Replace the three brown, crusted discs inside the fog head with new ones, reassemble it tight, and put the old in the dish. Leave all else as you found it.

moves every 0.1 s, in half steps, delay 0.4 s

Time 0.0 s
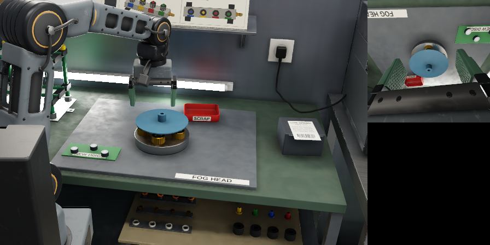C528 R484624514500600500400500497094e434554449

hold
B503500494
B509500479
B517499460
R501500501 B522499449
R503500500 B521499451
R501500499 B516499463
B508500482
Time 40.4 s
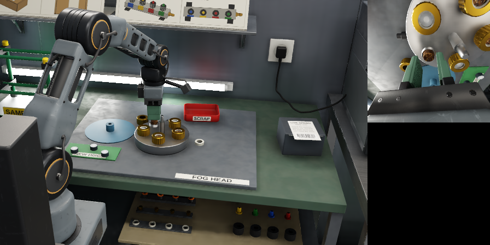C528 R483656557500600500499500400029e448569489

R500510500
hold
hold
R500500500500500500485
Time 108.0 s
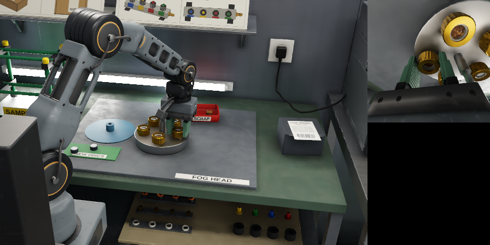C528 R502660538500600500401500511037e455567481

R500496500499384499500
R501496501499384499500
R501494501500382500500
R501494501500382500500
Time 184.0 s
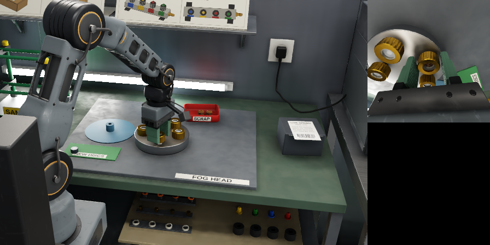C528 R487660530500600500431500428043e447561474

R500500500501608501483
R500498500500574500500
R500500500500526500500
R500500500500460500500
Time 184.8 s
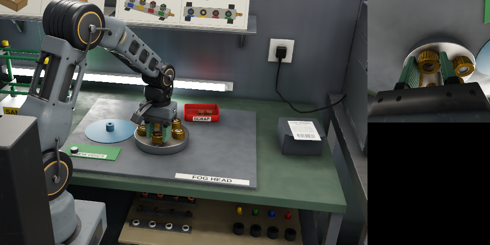C528 R487660531500600500403499525038e447561474

R500496500500382500500
R500496500500382500500
R500496500500384500500
R500494500501384499500
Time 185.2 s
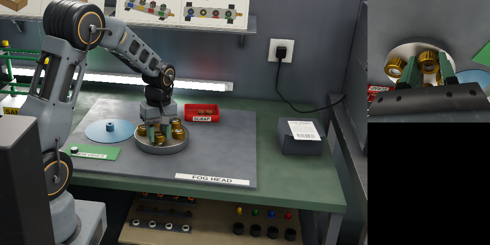C528 R487660531499600500419500442037e447561474

R500494500501382499500
R501496499500382500500
R500500500500390500500
R500500500500432500500
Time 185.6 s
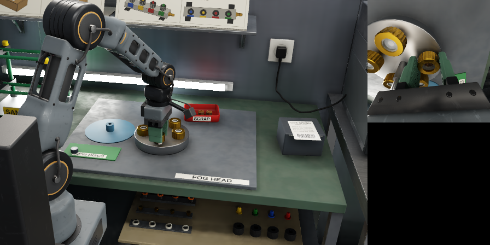C528 R487660531500600500494500400037e446561474

hold
hold
R500500500500500500500
R500496500
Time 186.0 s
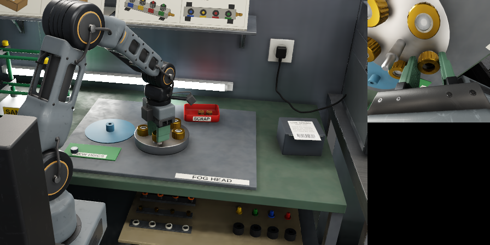C528 R487659530500600500562500422037e446560474

R500484500
R500472500
R500472497
R501480493500506500500
R505490473500522500500
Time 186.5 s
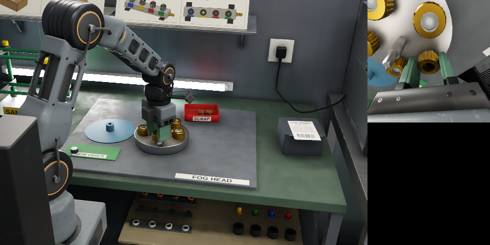C528 R487658530500600500563500423037e446560473

R510500450500540500500
R514514430500556500500
R515532420499564501500
R512552436499550501500
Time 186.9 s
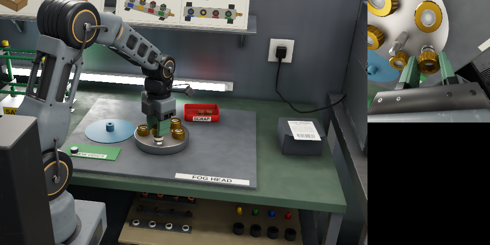C528 R487653529500600500560500420037e444558470

R508562461499530499500
R503552484499514499500
R500534494
R500518500
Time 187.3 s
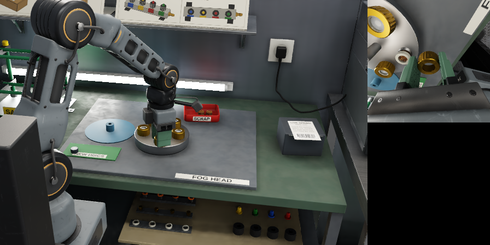C528 R490658514499600501523501403037e445557465

R501508501
R500502500
hold
hold
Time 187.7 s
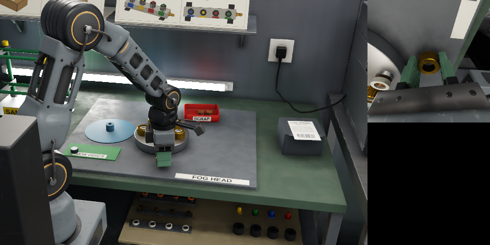C528 R491668510500600500513500401037e448559468

R500502500500500500510
hold
hold
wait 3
R500492500
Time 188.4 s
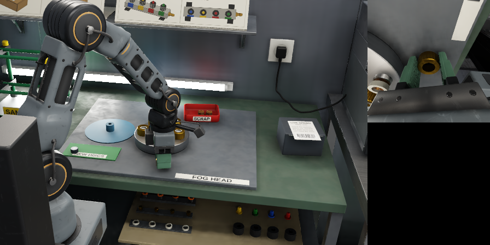C528 R491669511500600500514500401040e448559468

R500476500
R499456501
R499438504
R497442519500504500489
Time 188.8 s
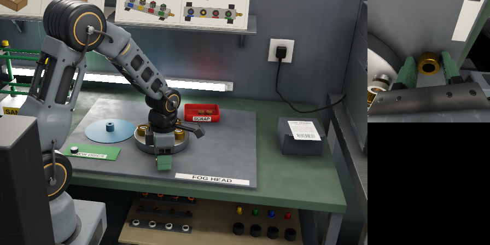C528 R491669511500600500514500401047e448559468

R491464543500510500500
R489484567500514500500
R485496580500516500500
R486500570501514501500
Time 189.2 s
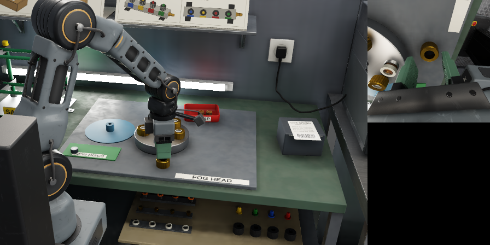C528 R490657512500600500512500401047e443556463

R490500547501510501500
R496500523500506500500
R499500507
hold
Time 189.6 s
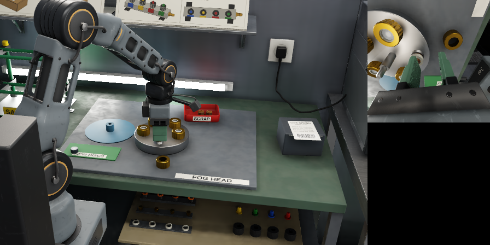C528 R487655528500600500502500400036e445559470

hold
hold
hold
R500508500
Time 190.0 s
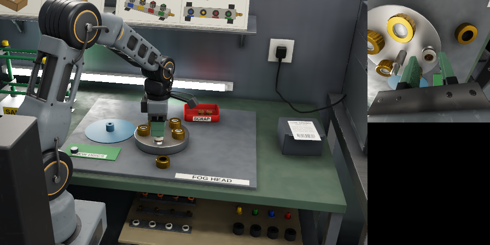C528 R487655531500600500499500400036e445560472

R500516500
R500518500
R500516500
R500514500
R500510500
hold
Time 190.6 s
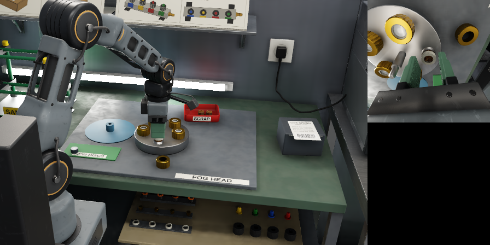C528 R487657531500600500499500400036e446560473

hold
R500500500500500500485
hold
hold
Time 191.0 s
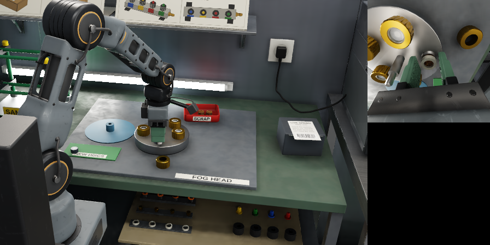C528 R487660530500600500499500400036e447561474

hold
hold
hold
hold
hold
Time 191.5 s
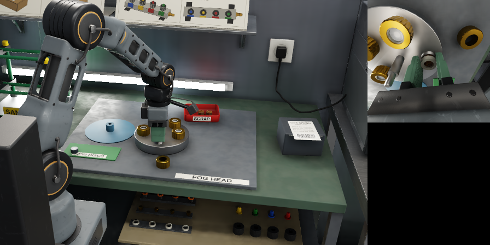C528 R487660530500600500499500400027e447561474

R500486500
R498476496
R487480481
R475492462
R461508441
R453528429
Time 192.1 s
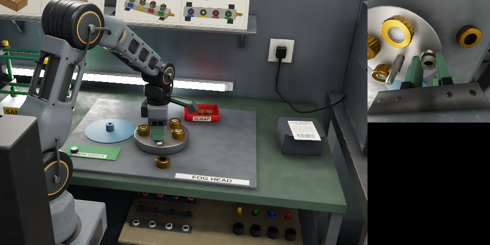C528 R487657530500600500499500400026e446560473

R462548440
R476560463
R489552482
R495534493
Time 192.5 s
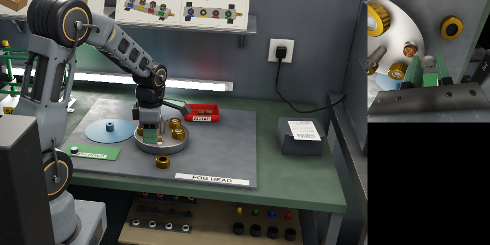C528 R479659518500600500499500400026e440556465

R499518499
R501510501
hold
hold
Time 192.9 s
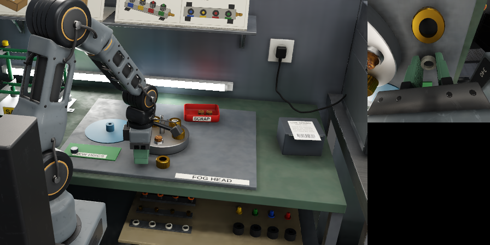C528 R476670513500600500499500400026e442557467

R500500500
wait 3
R500500500500500500510
hold
hold
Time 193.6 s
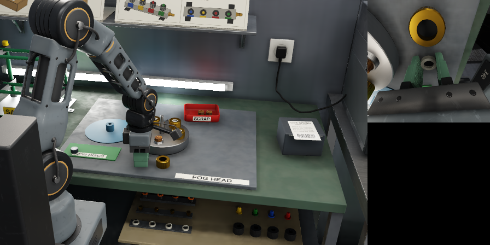C528 R476671513500600500499500400026e442557467

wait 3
R500494500
R501482501
R506462508500500500493
R516438525
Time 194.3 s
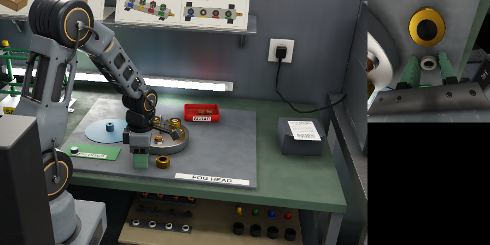C528 R476671513500600500499500400036e442557467

R528432544
R542448564500498500500
R545474569
R535496555
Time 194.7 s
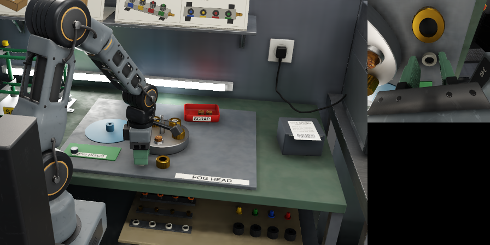C528 R477665514500600500499500400036e440556464

R522506533
R509506514
hold
hold
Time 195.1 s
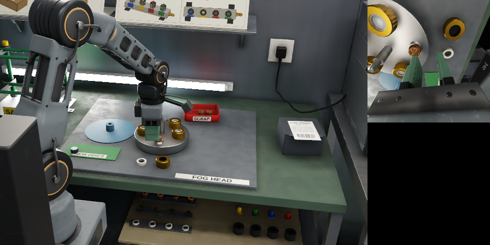C528 R485655528500600500500500400029e444559471

hold
R499508501
R499516501
R500520500
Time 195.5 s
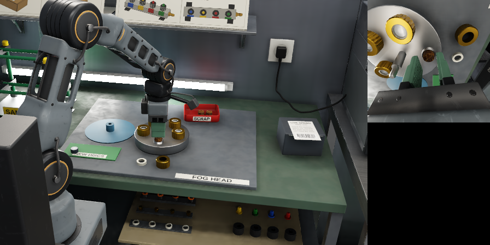C528 R487656530500600500500500400029e445560473

R500518500
R500514500
R500508500
R499504499
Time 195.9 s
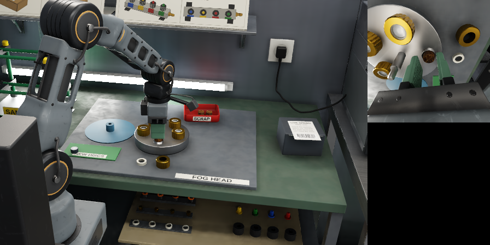C528 R487658531500600500500500400029e446560474

hold
R500500500
R501500501500500500485
hold
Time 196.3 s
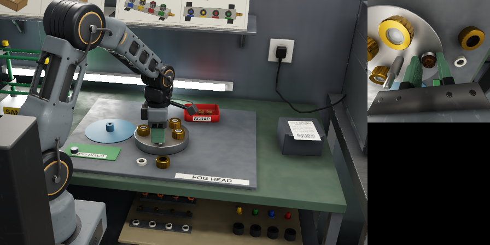C528 R487661531500600500500500400029e447561475

R500500500
hold
hold
hold
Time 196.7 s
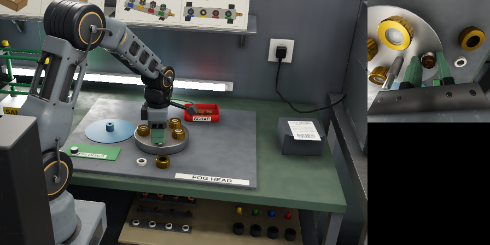C528 R487661531500600500500500400025e447561475

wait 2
R500484500
R500464500
R503440508503500500500
R510426522504500498500
R524438548507500495500
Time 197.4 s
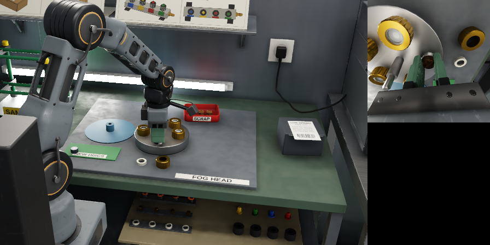C528 R487661531500600500500500400020e446561474

R537460576511500494500
R546482596512500492500
R550494606516500490500
R552500610518500489500
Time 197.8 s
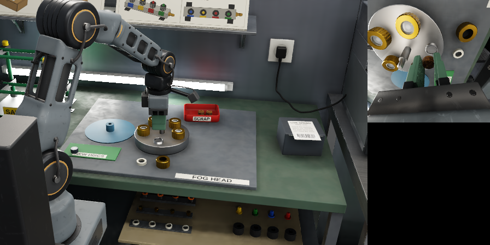C528 R488647534501600503500503400020e445559472

R552504613518500489500
R551518612518500489500
R552534610518500489500
R547554598516500490500
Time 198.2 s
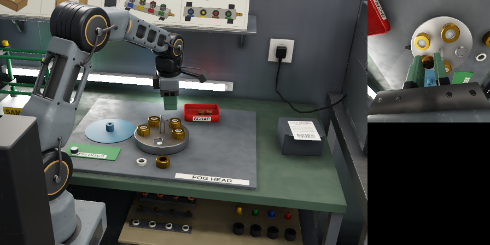C528 R498644555507599512500512401020e452567484

R538564581514500491500
R525554554509500492500
R513536528505500497500
R506518508
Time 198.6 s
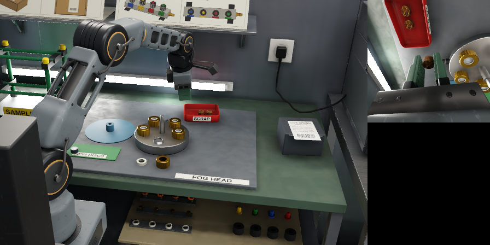C528 R509649579514596524502524403020e459583499

hold
R500500500
hold
R500502500
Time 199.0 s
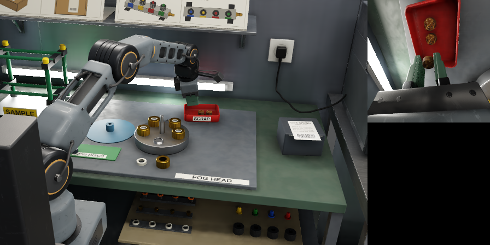C528 R514659589518594529503529404020e462592504

R500514500
R501526501
R501532501
R500532500
R499524499
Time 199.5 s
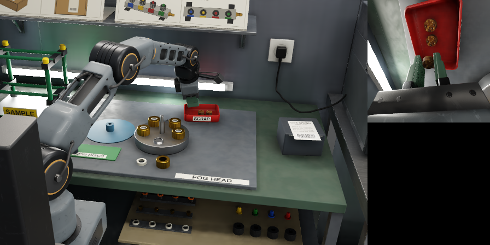C528 R514659589518594529503529404020e462593504

R500514500500500500510
R500506500
hold
R500500500
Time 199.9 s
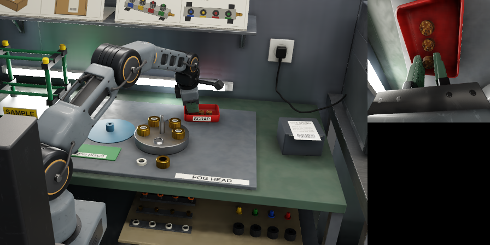C528 R514666589518594529503529404020e463595505

hold
hold
R500484500
R500468500
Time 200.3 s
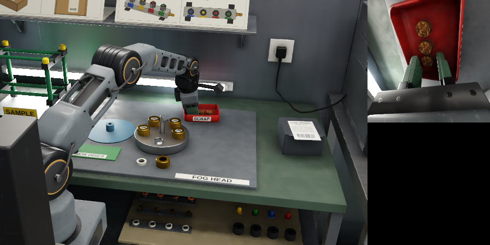C528 R514667589518594529503529404030e463595505

R500454500
R497454497
R484470494
R465488488499500501500
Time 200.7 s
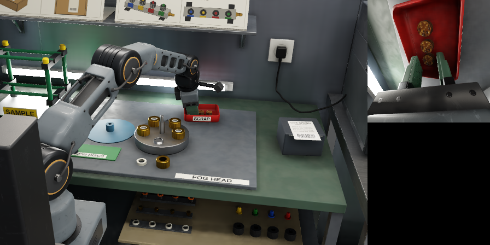C528 R514664589518594529503529404030e463594505

R436500476495500503500
R410500466490500505500
R394500457490500505500
R392502450492500506500
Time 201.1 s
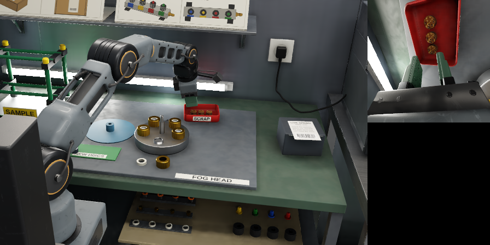C528 R510657588517594529502529404030e460589503

R392502444491500508500
R394500441489500506500
R396500437489500506500
R399500433491500508500
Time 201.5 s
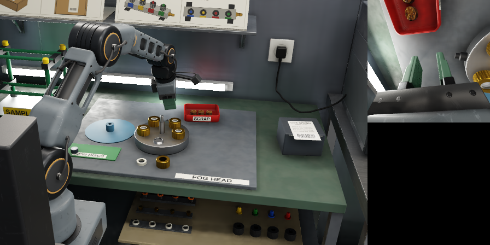C528 R489658579514596523501523403030e449575496

R402502430491500508500
R405502427489500506500
R407502424488500508500
R409500419488500508500
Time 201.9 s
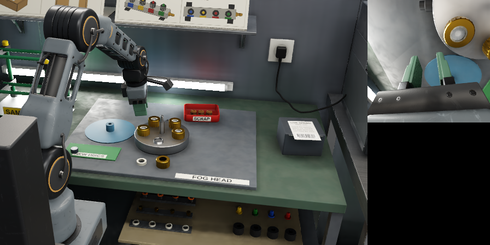C528 R466658565510598517501517401030e439565487

R411500413489500506500
R417502413489500506500
R424512414491500508500
R436522422492500506500
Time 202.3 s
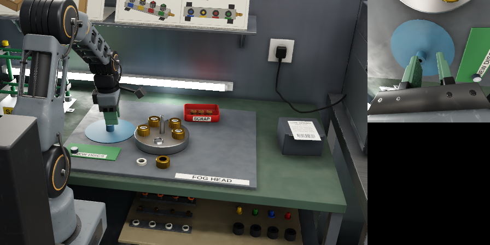C528 R446658548505599509500509400030e432558475

R454526443493500505500
R472524468
R489516485
R498504496499500501500
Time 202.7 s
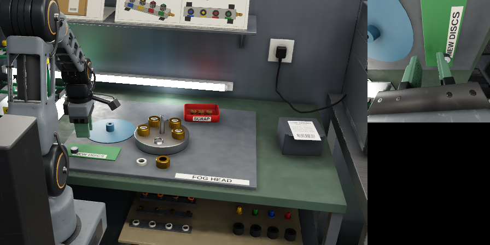C528 R429660529501600502500502400030e427555464

R500500500
hold
R500502500
R500508500
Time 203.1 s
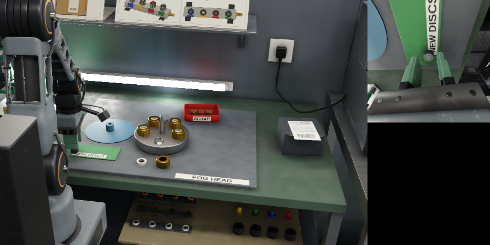C528 R426663524500600501500501400030e426554463

R500516500
R499518501
R500518503
R500514500
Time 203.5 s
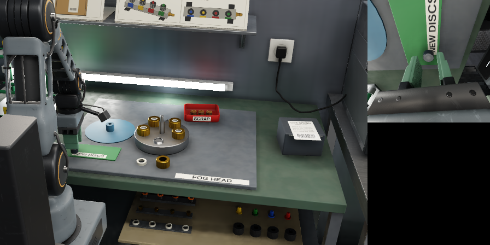C528 R426664525500600500500500400030e426555464

R500508500
hold
hold
R500500500500500500484
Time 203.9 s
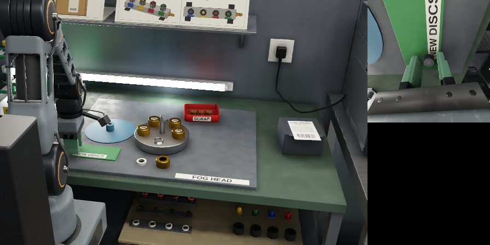C528 R426668525500600500500500400030e426555467

hold
hold
hold
hold
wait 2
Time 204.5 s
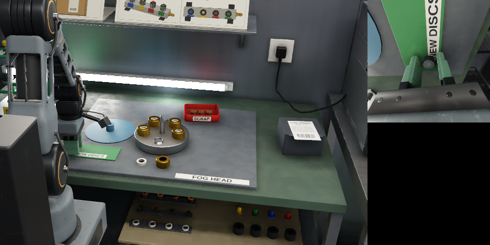C528 R426668525500600500500500400026e426556467

hold
R517484502
R537468503
R567452506
R591448509
R608464510
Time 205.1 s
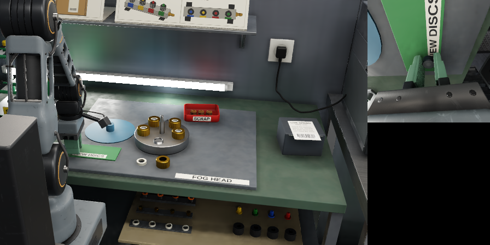C528 R426668525500600500500500400020e427555466

R617484510
R620496510
R620500510
R617502510
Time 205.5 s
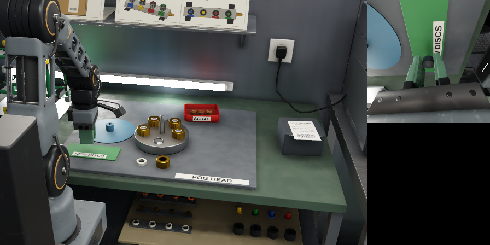C528 R442658526499600501500501400020e430554462

R614502510
R594502508
R570500506
R537500503500500497500
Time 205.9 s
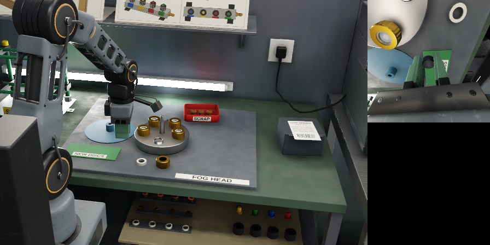C528 R468657529499600501500501400020e439557469

R513502501
hold
R501500501
hold
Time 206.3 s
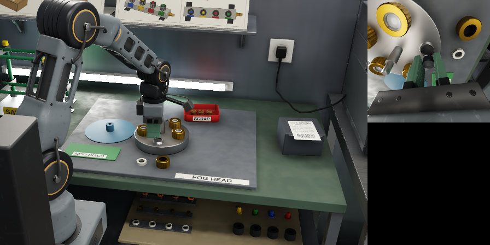C528 R486657530499600501500501400020e446560473

hold
R500508500
R500514500
R500516500
R500512500
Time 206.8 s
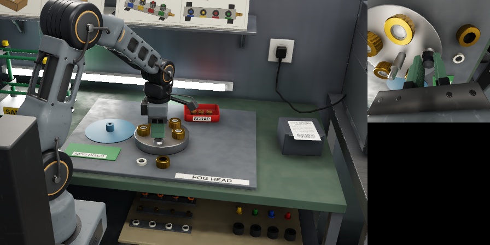C528 R487657531500600500500500400020e446560473

R500510500
R500508500
R500508500
R500508500
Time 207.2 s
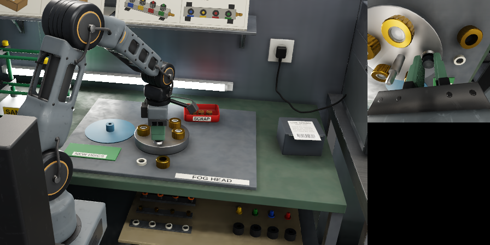C528 R487660531500600500500500400020e447561474

hold
hold
R500500500
hold
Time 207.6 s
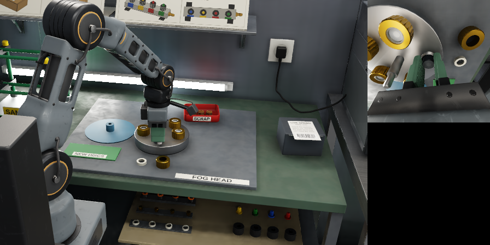C528 R487661531500600500500500400021e447561475

hold
hold
R500500500500500500510
hold
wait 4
